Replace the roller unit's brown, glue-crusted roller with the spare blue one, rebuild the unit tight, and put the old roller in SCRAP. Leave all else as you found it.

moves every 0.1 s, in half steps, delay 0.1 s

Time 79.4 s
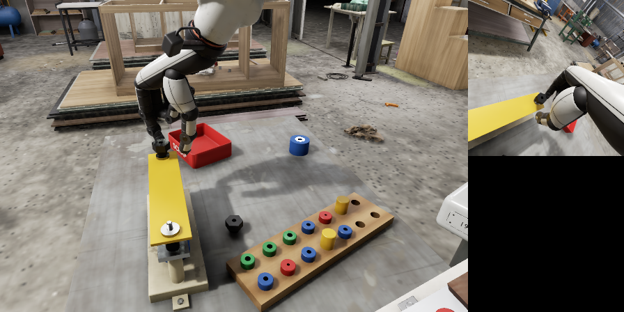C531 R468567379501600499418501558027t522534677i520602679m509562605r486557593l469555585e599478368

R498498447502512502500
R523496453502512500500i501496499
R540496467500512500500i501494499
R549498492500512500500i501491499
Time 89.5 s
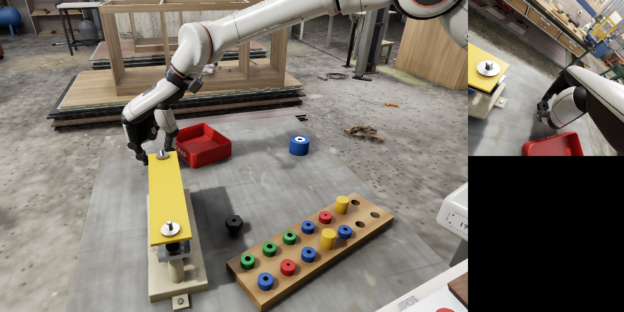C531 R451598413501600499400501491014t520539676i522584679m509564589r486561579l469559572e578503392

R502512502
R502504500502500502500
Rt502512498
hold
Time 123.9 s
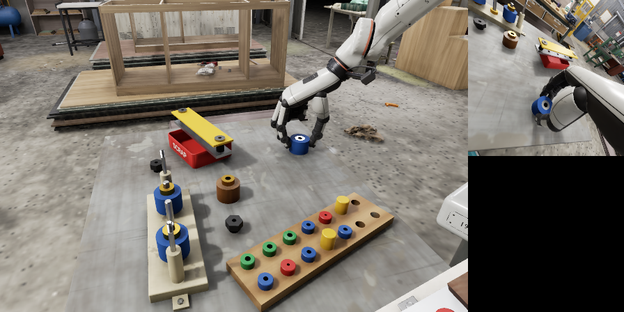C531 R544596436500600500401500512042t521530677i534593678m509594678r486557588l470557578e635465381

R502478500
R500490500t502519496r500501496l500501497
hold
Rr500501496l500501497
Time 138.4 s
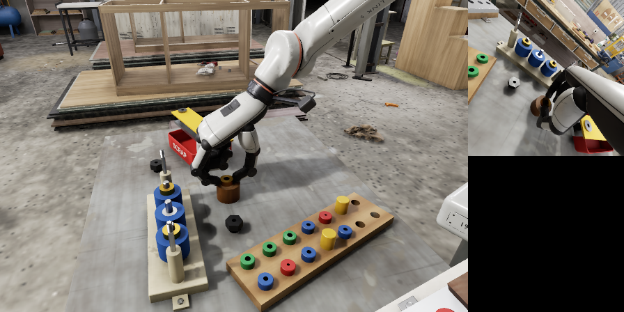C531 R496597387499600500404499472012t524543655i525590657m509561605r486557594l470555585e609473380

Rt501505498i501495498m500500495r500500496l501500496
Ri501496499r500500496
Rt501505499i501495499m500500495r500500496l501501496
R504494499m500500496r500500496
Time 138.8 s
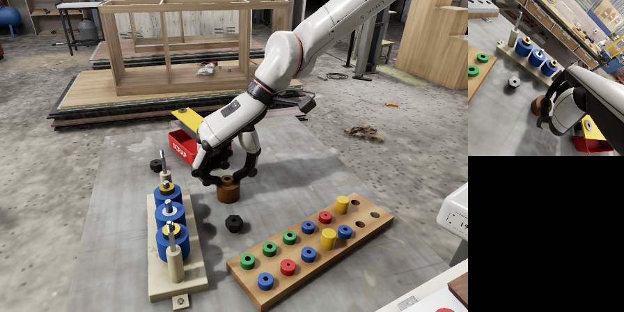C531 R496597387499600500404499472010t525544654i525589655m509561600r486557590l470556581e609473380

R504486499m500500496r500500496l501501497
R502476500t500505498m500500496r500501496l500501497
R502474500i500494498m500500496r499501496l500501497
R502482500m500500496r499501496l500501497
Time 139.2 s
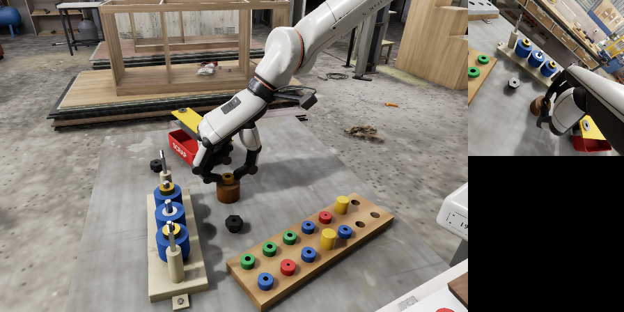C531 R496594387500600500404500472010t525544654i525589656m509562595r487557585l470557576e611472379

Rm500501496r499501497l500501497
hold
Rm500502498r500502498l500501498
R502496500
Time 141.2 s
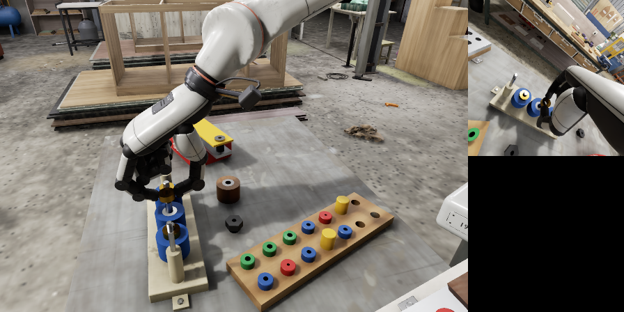C531 R471583356500600500403500476011t524544654i525588656m509564589r485561580l469559572e598479369

hold
hold
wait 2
R502500502
R502504502
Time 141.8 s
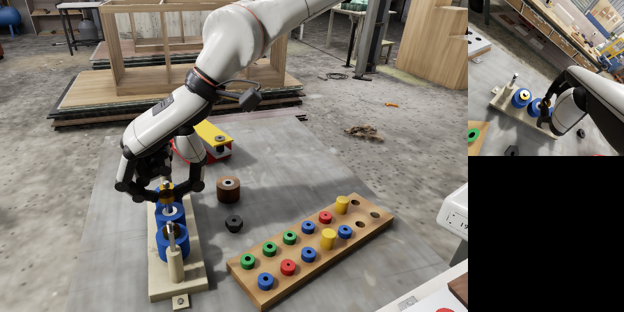C531 R471583356500600500403500476011t524544654i525588656m509564589r485561580l469559572e598479369

R502508500
R502508500
R504508499
R504508499
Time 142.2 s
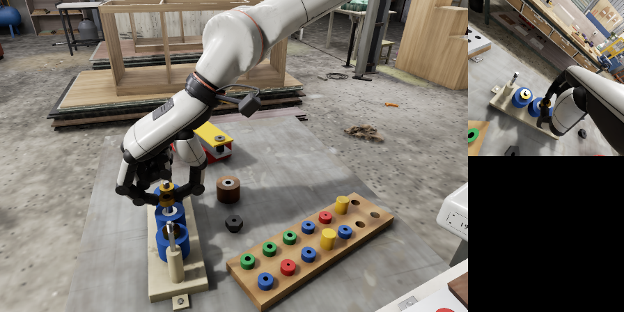C531 R471585356500600500403500476011t524544654i525588656m509564589r485561580l469559572e597479369

R502512500
R502508502
R502506502
R502506500
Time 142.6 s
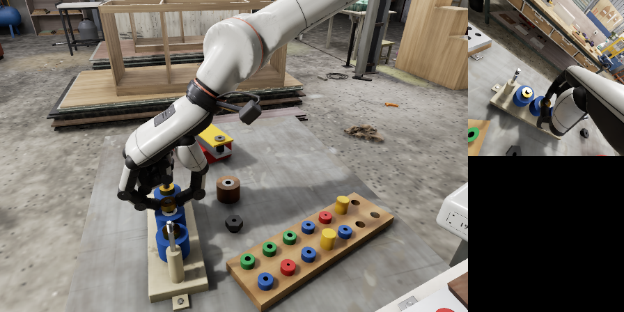C531 R471587356500600500403500476011t524544654i525588656m509564589r485561580l469559572e597480369

R502508500
R502508500
R502506500
hold
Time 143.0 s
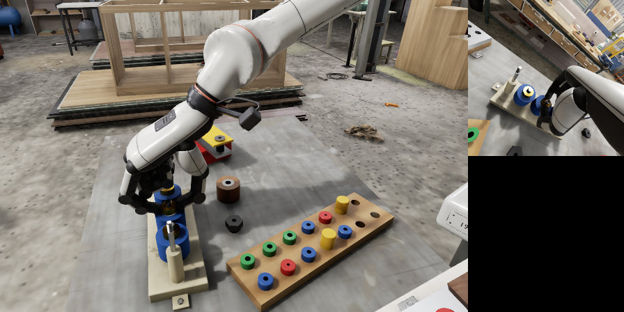C531 R471589356500600500403500476011t524544654i525588656m509564589r485561580l469559572e596480369

hold
Rt501504499i500496499
Rt500501500i500499500
Rt500499500i500501500
Rt500499500
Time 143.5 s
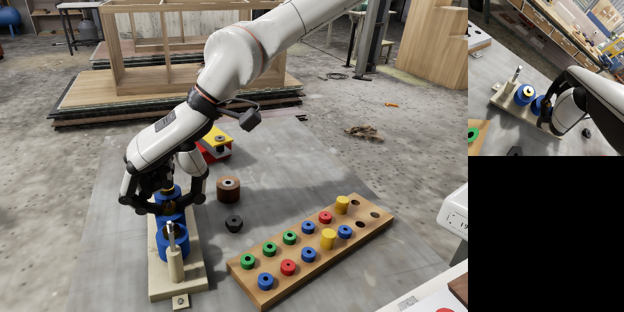C531 R471589356500600500403500476012t524543654i525588656m509564589r485561580l469559572e596480369

Rt500498500i500502500
Rt500498500i500503500
Rt500497499i500504500
Ri499504500
Rt500499500
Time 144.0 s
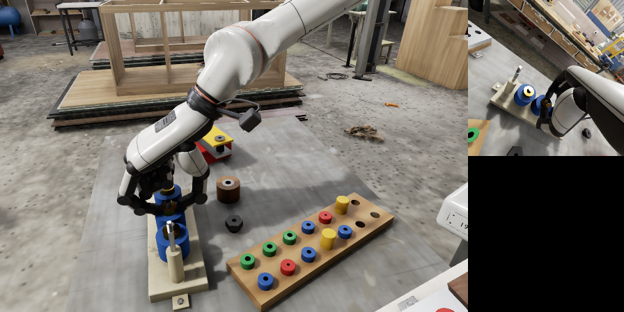C531 R471590356500600500403500476017t524540654i525592655m509564589r485561580l469559572e596481369

Rr501500500l499500500
R502496502
R502480502
R502464502m500500502r500499501l501499501
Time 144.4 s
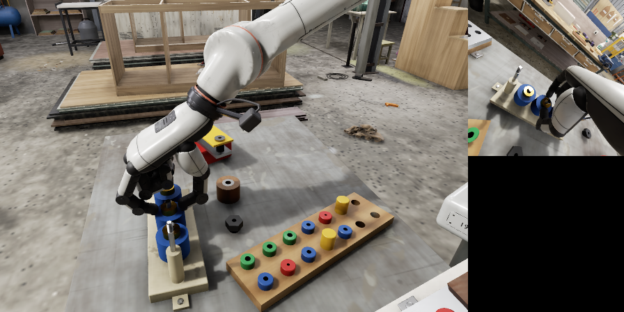C531 R471589356500600500403500476018t524539654i524594656m509564589r486561580l468559572e596480369

R502456500i500500501m500499508r499500505l501500502
R502462500m500499508r499498505l502497508
R502478500m500500509r500497509l501498505
Rm500500508r500499506l501498508
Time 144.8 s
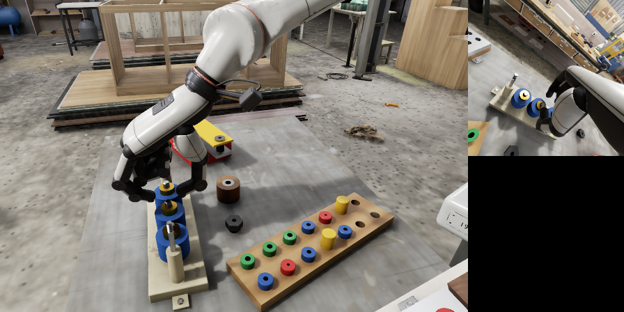C531 R471581356500600500403500476018t524539654i524594656m509562596r486559585l469557577e599479369

Rm500499507r500501505l501499506
Rm500499505r500500503
Rm500500501l501500501
Rt500496506i499506508m500500506r500499501
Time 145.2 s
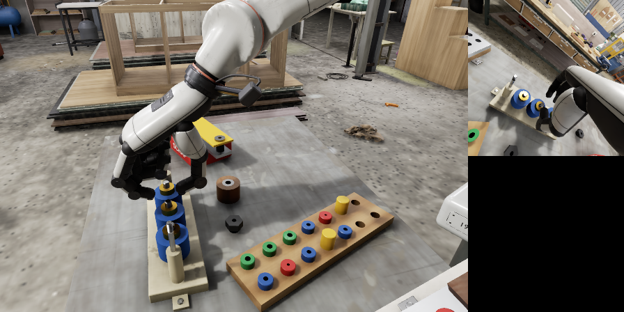C531 R471581356500600500403500476017t524539654i524594657m509562605r486558592l470555584e599479369

Rt500482518i497523519m498505529r500500501
Rt501464522i504541520m497534560r500500501
Rt498456515i508543511m497567563r500499502l500500501
Rt497464504i509527502m501580541
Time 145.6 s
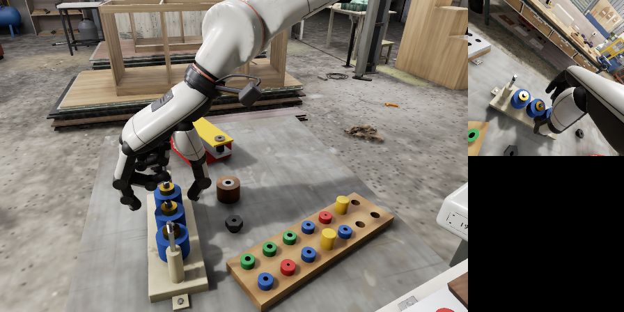C531 R471581356500600500403500476089t524504677i527636679m506592665r486558593l470556584e599479369

Ri507511499m503554513
Rt499492498i504504499m503526501
hold
hold
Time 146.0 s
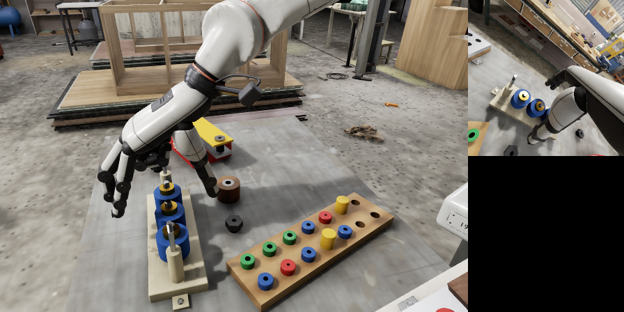C531 R471581356500600500403500476136t521484675i534648677m509648678r486557594l470556584e599479369

hold
R504480507t500503501i500497501m500497500
R506464519t500508501i500492501m500492500
R506450542500496500500t500511501i500488501m500488500
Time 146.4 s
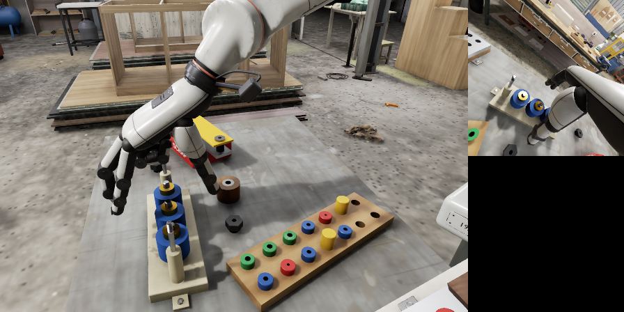C531 R471577358500600500403500476136t521488676i534645678m509646678r486557594l470556584e600478370

R506448562500492500500t500512501i500489500m500488500
R506450570500490500500t500512500i500490500m500488500
R507454564500492500500t500511500i500489500m500488500
R508468547500494498500t500511500i500489500m500488500
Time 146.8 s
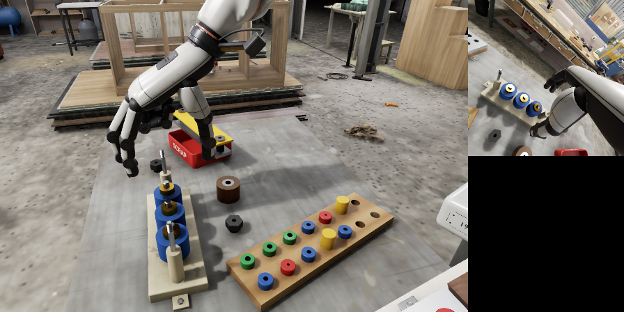C531 R472567372499600500405499470105t522503677i534630678m509630678r486557594l470556584e602476375

R507480533500496498500t500511500i500490500m500488500
R505488534500496500500t500511500i500490500m500488500
R506488548500494500500t500510500i500489500m500488500
R508494570500492500500t500509500i500490500m500495500
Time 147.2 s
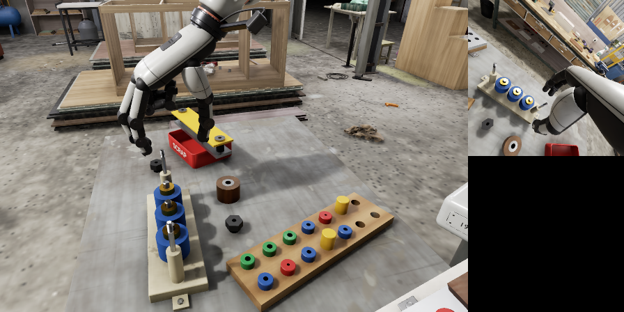C531 R473564381500600500406500466077t522516677i534616678m509614678r486557594l470556584e602477378

R508502590500492500500t500502500i500495500m500495500
R510512598500490500500t500502500i500497500m500498500
R510520598500486500500t500498500m500499500
R510524598500486500500t500504499i500497499m500499499r500500499l501500499
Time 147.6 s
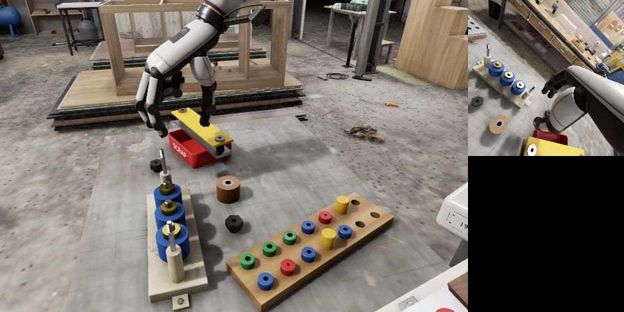C531 R474566401500600500409500458069t522520677i534610678m509610678r486557594l470556584e598481387

R509526598500488498500t500502500i500499500m500499500r499500500l501500500
R511526598502488498500t500502500i500499500r500501500
R511524596502488500500t500501500i500501500r500500501l500500501
R509520588500490500500
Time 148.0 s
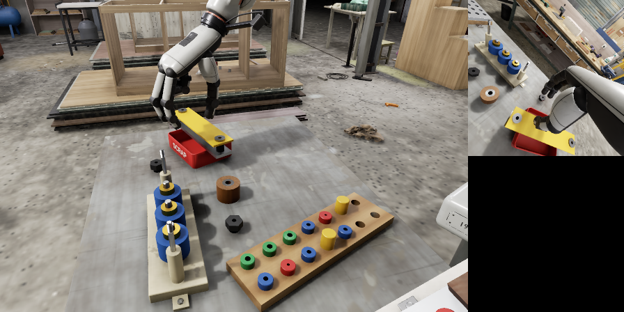C531 R476572423500600500414500449065t522522677i534609678m509609678r486557594l470556584e593489398

R508520578500492500500
R507516554500494500500
R506510531
R502502512
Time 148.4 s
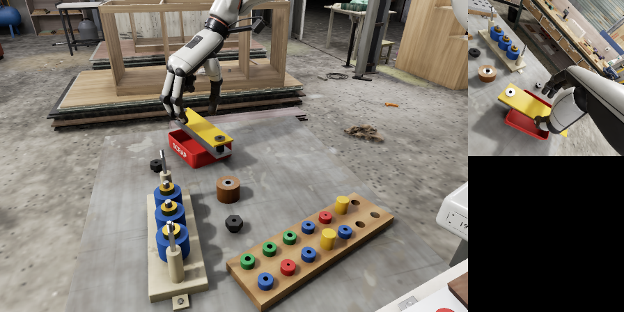C531 R477576436500600499417500445065t522523676i534609678m509609678r486557594l470556585e589497406

hold
R502498500
hold
R502500500
R504510499
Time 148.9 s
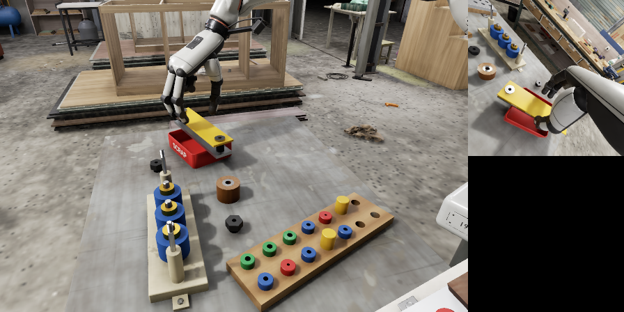C531 R477576437500600499417500445065t522523676i534609678m509609678r486557594l470556585e589497406

R504524501502502500500
R504538501
R504546499500502502500
R502544500
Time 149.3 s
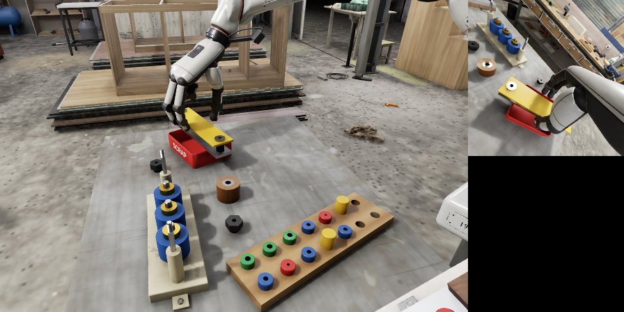C531 R478584437500600500416500446065t522523676i534609678m509609678r486557594l470556585e589498406

R502536500
R502528500500500500500
R504520497
R502510500
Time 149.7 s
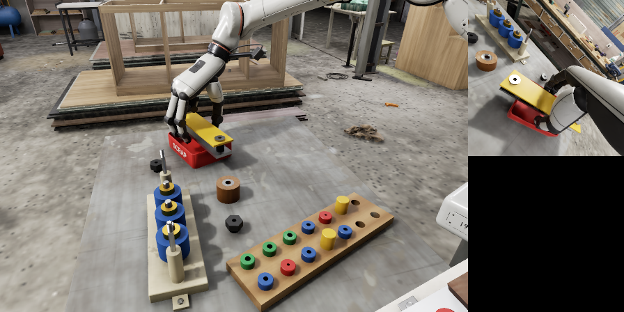C531 R478591437500600500416500446065t522523676i534609678m509609678r486557594l470556585e588499407

hold
hold
Rt500502500i500497500m500497500
Rt500505500i500495500m500495500
Rm500495500
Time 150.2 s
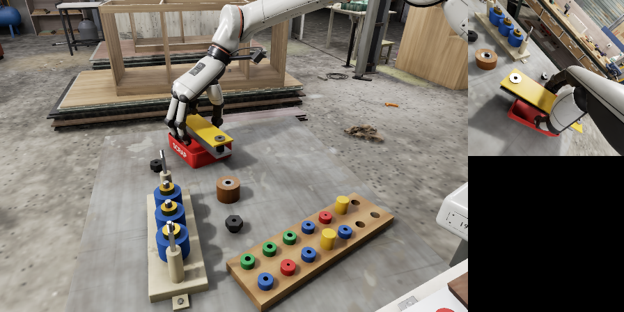C531 R477592437500600500416500446062t522524676i534608678m509608678r486557594l470556585e588499407

Rt500504500i500495500m500495500
Rt499503500i500495500m500495500
Rt499503500m500495500
Rt500504500i500496500m500495500
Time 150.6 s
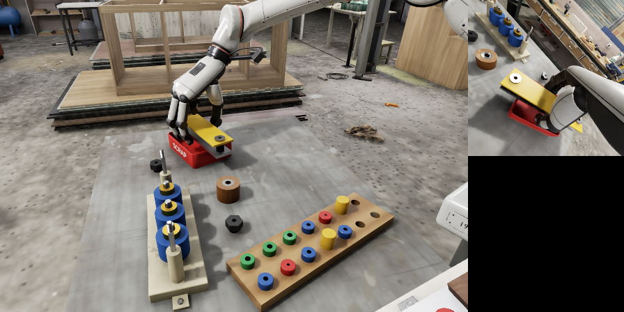C531 R477592437500600500416500446050t521529676i534601678m509601678r486557594l470556585e588499407

Rt500504500i500496500m500495500
Rt500504500i500496500m500495500
Rt500504500i500496500m501500500
Rt500499500i500495500
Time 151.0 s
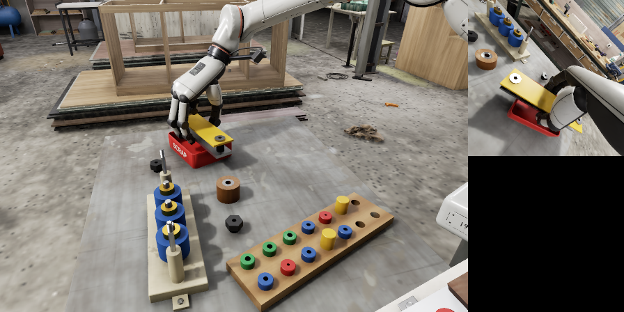C531 R477592437500600500416500446042t521533677i534596678m509597678r486557594l470556585e588499407

Rt500501500i499500500m500498499
Rt501512498i499495499m499492498r500500497l500500498
Rt502525494i499490497m499487496r500500496l501500496
Rt503532491i499486496m499485495r500500496
Rr500500496l501501496
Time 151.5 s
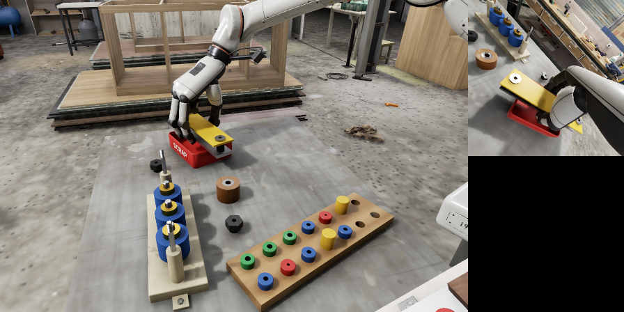C531 R478592437500600500416500446038t522535676i534595678m509595678r486557591l470556581e588499407

Rt502531491i498485496m499484494r500500496l501501496
Rr500500496
Rr500501496l501501497
R502496498r500501496l500501497
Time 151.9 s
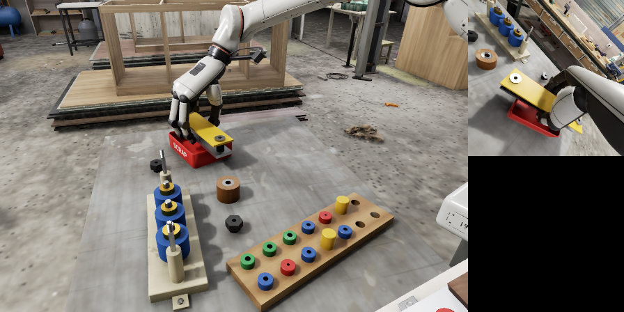C531 R478592437500600500416500446038t521535676i533595678m508595678r486557586l470557577e588499407

R502486498
R502474498r499501496l500501497
R502466500
R502464500
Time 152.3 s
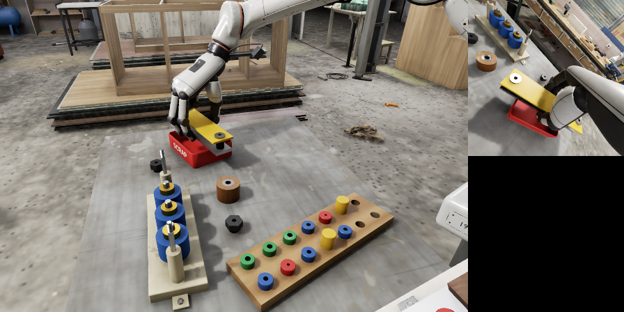C531 R477588437500600500416500446038t521535676i533595678m508595678r486558581l470558574e588498406

R502476500r500502498l500501499
hold
hold
Rr499502499
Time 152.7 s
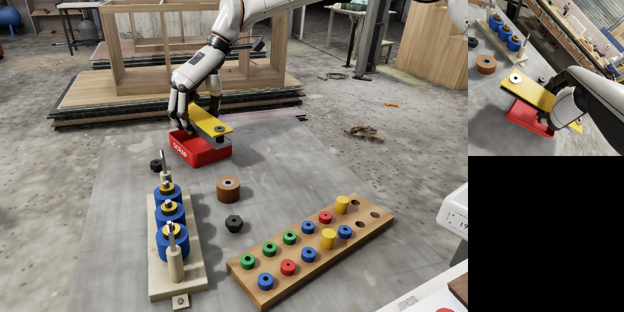C531 R477585437500600500416500446038t521535676i533595678m508595678r486560580l469559573e589498406

hold
R503490495
R502476487
R500464469500504500500
R499460443500506500500
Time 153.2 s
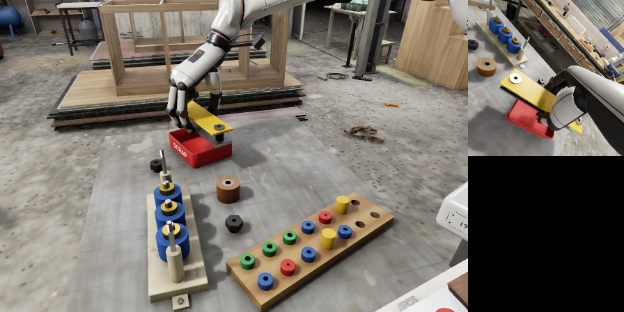C531 R477582434500600500415500447038t521535676i533594678m508595678r485561579l469559573e590495404

R496462421500508500500
R494460411500510500500
R494460411500510500500
R494460411500510500500
